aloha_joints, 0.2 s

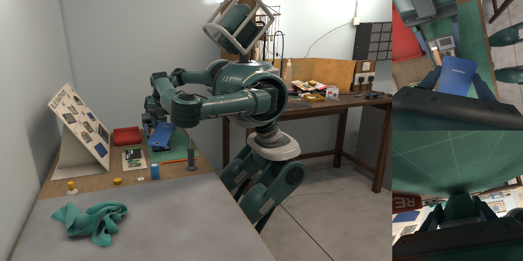R joints 83 63 -102 115 -36 37 -79, 391 -89 36, -1 89 -45, -100 -1 0, 74. L joints 92 23 -82 110 -81 81 -28, 365 -23 91, -5 -29 -96, -91 42 -8, 75. Torso joints 260. Base. Camera 499 1144 480, -21 -92 -33, -97 24 -4
[1.614, 0.405, -1.429, 1.923, -1.414, 1.415, -0.488, 0.68, 1.451, 1.100, -1.775, 2.007, -0.624, 0.637, -1.374, 0.67, 0.260, 0.000, 0.000, 0.000]

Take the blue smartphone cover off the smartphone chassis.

[1.599, 0.445, -1.428, 1.988, -1.407, 1.484, -0.728, 0.59, 1.443, 1.098, -1.776, 2.004, -0.624, 0.633, -1.384, 0.58, 0.263, 0.000, 0.000, 0.000]
